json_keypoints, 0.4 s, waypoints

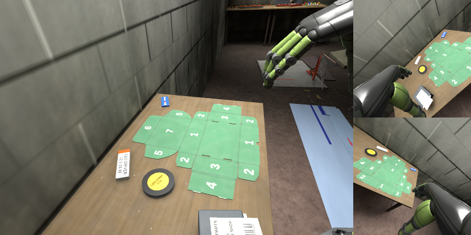R 451 -201 1153, 0 0 -100, 100 0 0, 96, tips 15 -12 123, 21 106 124, 4 106 125, -13 107 122, -28 104 102. L 539 243 1211, 0 1 -100, -100 0 0, 96, tips 15 12 123, 21 -106 124, 4 -106 125, -13 -107 122, -28 -104 102. Base. Camera 592 599 1356, 40 -72 -56, -89 -45 -6
{"right": {"points": [451.5, -200.8, 1273.1, 393.4, -201.1, 1153.1, 509.4, -201.5, 1153.0], "thumb": [14.9, -12.0, 123.1], "index": [21.1, 105.6, 124.2], "middle": [3.9, 106.3, 125.3], "ring": [-12.6, 106.7, 121.6], "little": [-28.2, 104.4, 102.2]}, "left": {"points": [538.8, 242.3, 1331.2, 480.6, 242.8, 1211.3, 596.6, 243.2, 1211.1], "thumb": [15.1, 12.0, 123.1], "index": [21.1, -105.6, 124.2], "middle": [4.0, -106.2, 125.3], "ring": [-12.5, -106.9, 121.5], "little": [-28.1, -104.4, 102.2]}, "base": [0.0, 0.0, 0.000]}

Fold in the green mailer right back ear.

{"right": {"points": [452.1, -200.1, 1273.4, 394.2, -200.3, 1153.3, 510.2, -200.7, 1153.4]}, "left": {"points": [539.5, 242.9, 1331.1, 481.4, 243.5, 1211.2, 597.4, 243.8, 1211.1]}, "base": [41.6, -25.6, 0.030]}
